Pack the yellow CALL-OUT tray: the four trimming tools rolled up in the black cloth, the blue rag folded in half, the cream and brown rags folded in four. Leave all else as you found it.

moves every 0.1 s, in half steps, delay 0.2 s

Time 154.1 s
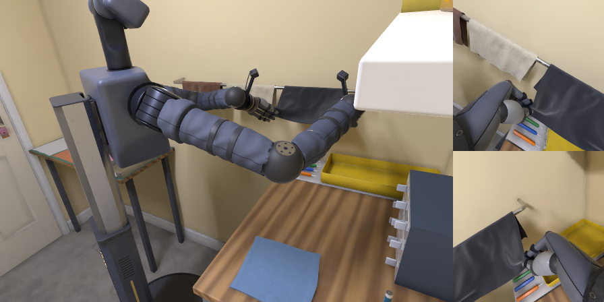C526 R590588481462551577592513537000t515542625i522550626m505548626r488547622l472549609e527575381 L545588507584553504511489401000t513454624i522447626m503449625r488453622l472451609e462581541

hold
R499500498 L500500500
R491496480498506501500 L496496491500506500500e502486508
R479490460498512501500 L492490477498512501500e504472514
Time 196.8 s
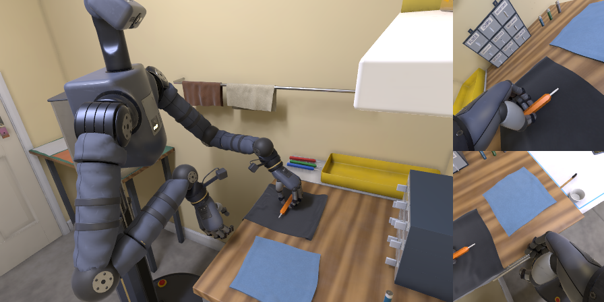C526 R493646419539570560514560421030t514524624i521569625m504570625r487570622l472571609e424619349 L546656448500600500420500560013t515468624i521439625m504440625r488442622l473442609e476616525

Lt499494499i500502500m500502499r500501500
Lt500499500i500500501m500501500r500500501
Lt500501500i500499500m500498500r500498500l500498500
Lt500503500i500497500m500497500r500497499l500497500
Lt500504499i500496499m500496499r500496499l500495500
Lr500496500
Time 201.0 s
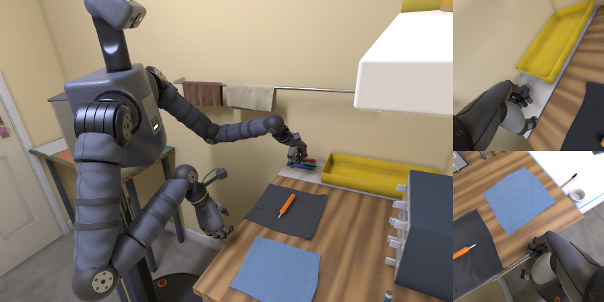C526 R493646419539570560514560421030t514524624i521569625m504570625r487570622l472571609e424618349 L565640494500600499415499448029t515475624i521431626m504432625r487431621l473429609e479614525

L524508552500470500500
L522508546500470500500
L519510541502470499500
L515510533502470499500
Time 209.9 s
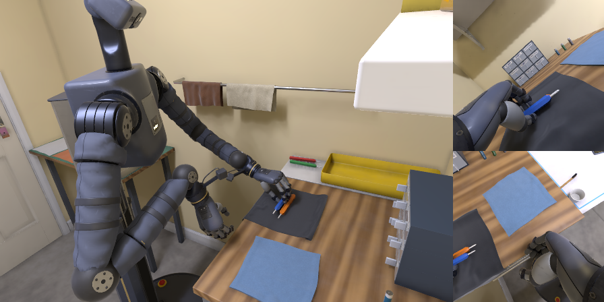C526 R493646419539570560514560421030t514524624i521569625m504570625r487570622l472571609e424618349 L541654451544585471433553552013t515469624i522440626m504441625r488442622l472445609e460618545

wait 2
L500498500
Lt499494498i499504499m500501499r500501499
Lt500501500i500501500m500501500r500501500
Lt500501500i500498500m500498500r500498500l500498500
L500498500t500502500i500497500m500497500r500497500l500497500
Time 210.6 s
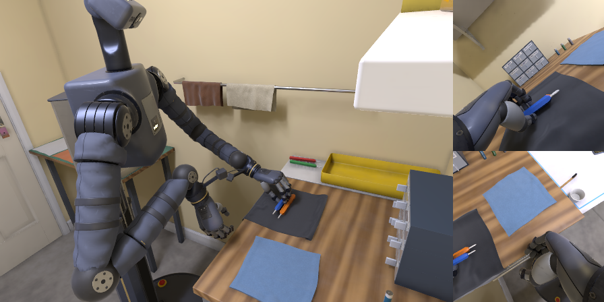C526 R493646419539570560514560421030t514524624i521569625m504570625r487570622l472571609e424618349 L541653451544585471433553552014t515470624i521440626m504440625r487442622l472445609e460618545

Lt500503500i500496500m500495500r500495500l500495500
Li500496500
Lt500501500i500496500r500494500l500493500
Lr500496500l500492500
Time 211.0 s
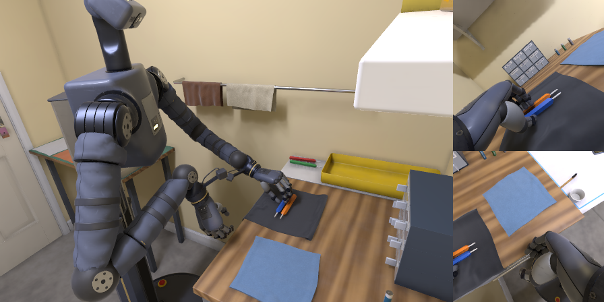C526 R493646419539570560514560421030t514524624i521569625m504570625r487570622l472571609e424618349 L541653451544585471433553552021t515473624i521437626m504436625r487438622l472441609e460618545

L496494501m500498501r500497500l500492500
L493482504
L492472510m500498500r500499500
L497464513
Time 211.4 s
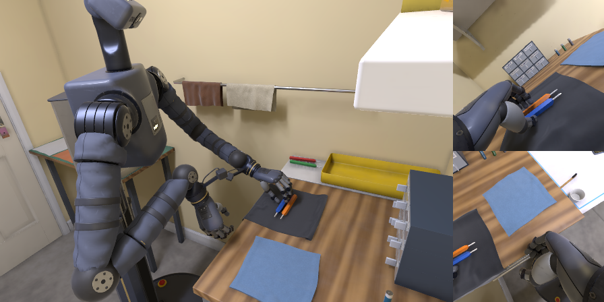C526 R493646419539570560514560421030t514524624i521569625m504570625r487570622l472571609e424618349 L541652451544585471433553552024t515473624i521433626m504434625r487433622l472432609e460618545

L500462515t500501500r500499500l500499500
L502462514e514478523
L501470512e513480519
Le506490509
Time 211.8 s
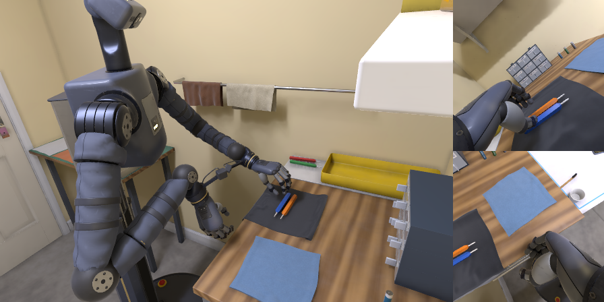C526 R493646419539570560514560421030t514524624i521569625m504570625r487570622l472571609e424618349 L540644454544585471433553552025t515473624i521433626m504433625r487432622l472431609e461615550

hold
L499500498
hold
L502498501501494504500
L508496506503484510500
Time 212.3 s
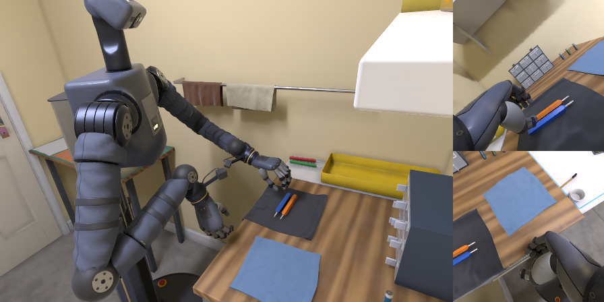C526 R492646419539570560514560421030t514524624i521569625m504570625r487570622l472571609e424618349 L540642455544585471433553552026t515474624i521433626m504433625r487432622l472430609e463612552

L513492509502478514500i500499499
L515492511502476516500
L516494512502474516500
L517496516502474516500
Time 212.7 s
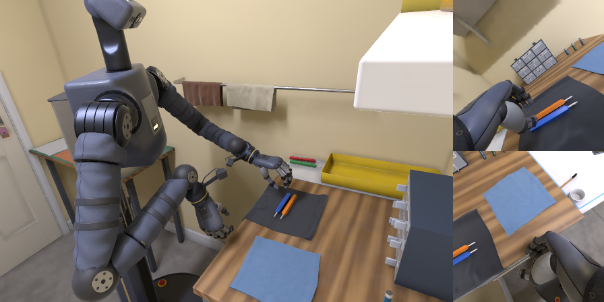C526 R492646419539570560514560421030t514524624i521569625m504570625r487570622l472571609e424618349 L542641457541588476425548545026t515474624i521433626m504433625r487432622l472430609e464613550

L519496518502476516500m500499500r500499500l500499500
L519496518502476516500
L520496522504474515500
L518496522504474515500
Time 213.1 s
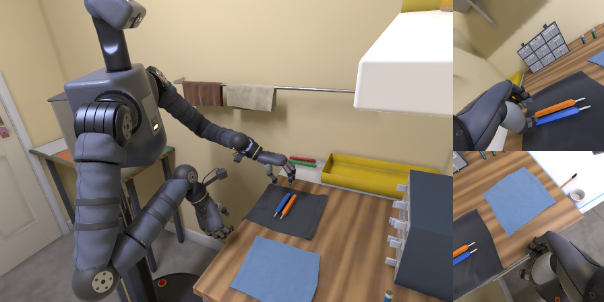C526 R492646419539570560514560421030t514524624i521569625m504570625r487570622l472571609e424618349 L545640460533593484412537530026t515474624i521432625m504433625r487432622l472430609e467614545

L519496524502476516500t500501500i500499500e524494481
L521498525502476516500e525490483
L522498527504476515500
L522498527503474518500
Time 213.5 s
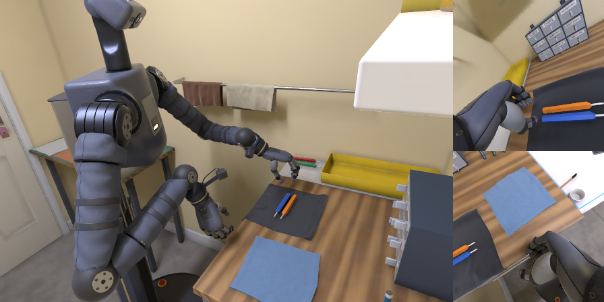C526 R492646419539570560514560421030t514524624i521569625m504570625r487570622l472571609e424619349 L549639465524597491404525513027t515474624i521432625m504432625r487431622l472429609e471614540

L520498528502474516500
L522498529502476516500
L523500531502476516500
L523500533504476515500
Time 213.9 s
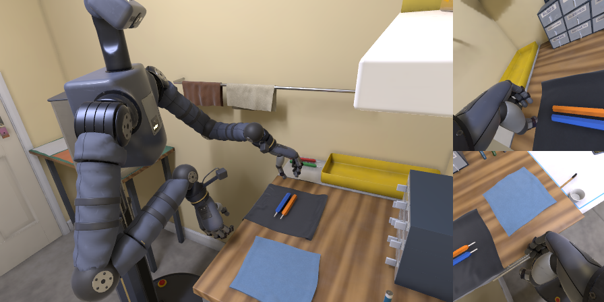C526 R493646419539570560514560421030t514524624i521569625m504570625r487570622l472571609e424618349 L553639472513599497401513494028t515475624i521431625m504432625r487431622l472429609e476612536

L522500536504474514500
L523500540502472508500
L526500543501472504500
L528502553500470500500
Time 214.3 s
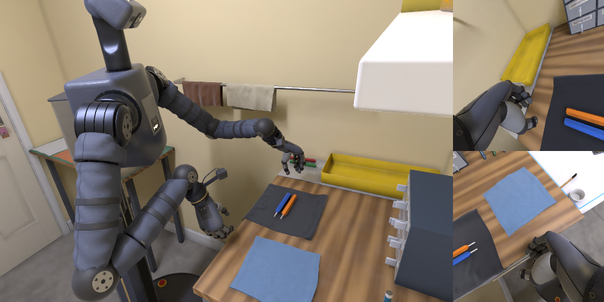C526 R493646419539570560514560421030t514524624i521569625m504570625r487570622l472571609e424618349 L558639479501600500403501475028t515475624i521431625m504432625r487431622l472429609e480610532

L530502560500470500500
L532502566500470500500e511486510
L534504568502470499500
L534506568502470499500
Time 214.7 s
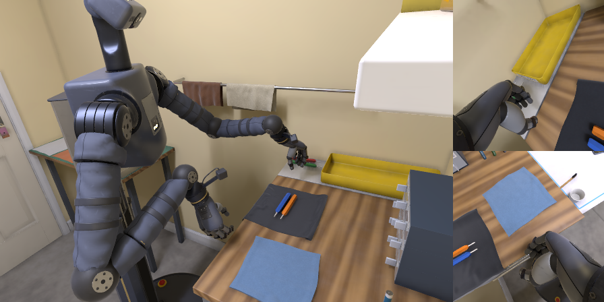C526 R492646419539570560514560421030t514524624i521569625m504570625r487570622l472571609e424618349 L564640490500600500411500454028t515475624i521431625m504432625r487431622l472429609e482609531

L533506564500472500500
L531506562500472500500
L528508559499470498500
L526508551501470498500
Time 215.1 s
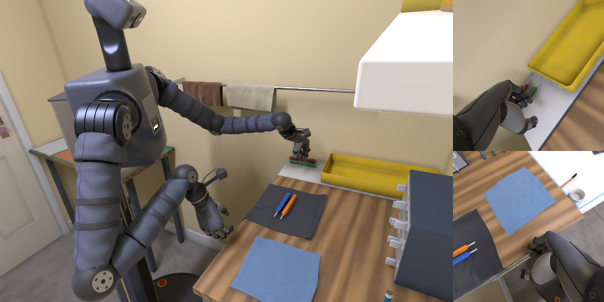C526 R493646419539570560514560421030t514524624i521569625m504570625r487570622l472571609e424618349 L571641505499600500423500436028t515475624i521431625m504432625r487431622l472429609e484606532

L521510540502470499500
L514512529500470500500
L509518518500478500500
L505530511502488499500
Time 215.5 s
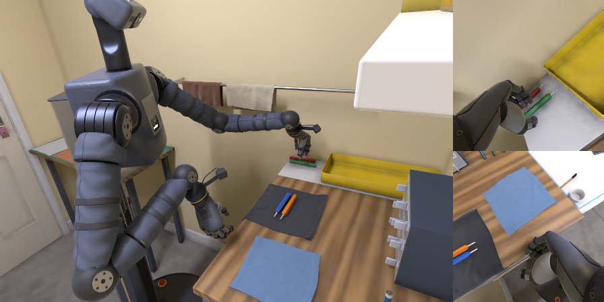C526 R492646419539570560514560421030t514524624i521569625m504570625r487570622l472571609e424618349 L577643517500600500440500420028t515475624i521431625m504432625r487431622l472429609e488603530

L503536505
L501538504
L500530500
L499520498
